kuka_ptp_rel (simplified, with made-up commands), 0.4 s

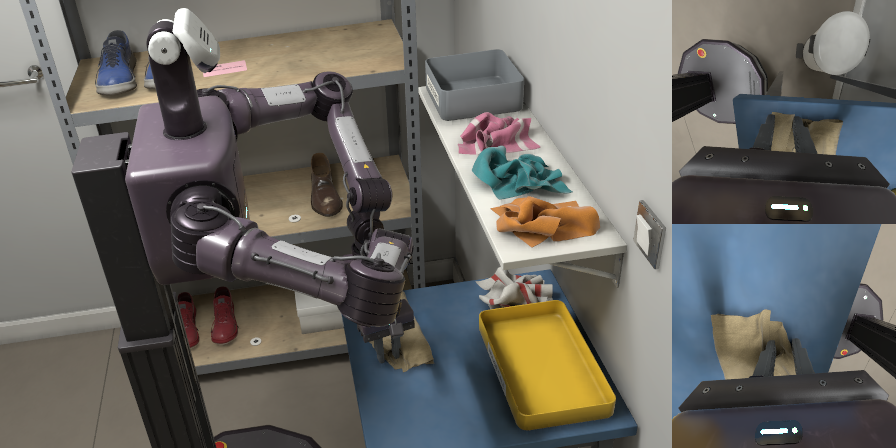R joints 80 32 -111 106 -67 -15 61, 386 -107 15, 0 0 -100, -98 -21 0, 23. L joints 82 26 -114 105 -65 -14 75, 379 83 14, 0 0 -100, 100 -3 0, 26. Torso joints 762. Base. Camera 240 -1318 1207, 4 82 -57, 99 -12 -9

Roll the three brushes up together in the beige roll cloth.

R: PTP_REL {A1 0.01, A2 -0.52, A3 -0.04, A4 -0.46, A5 -0.45, A6 0.09, A7 0.22}
R: GRIP(20.4)
L: PTP_REL {A1 0.00, A2 -0.33, A3 0.01, A4 -0.21, A5 -0.28, A6 -0.05, A7 0.20}
L: GRIP(21.8)
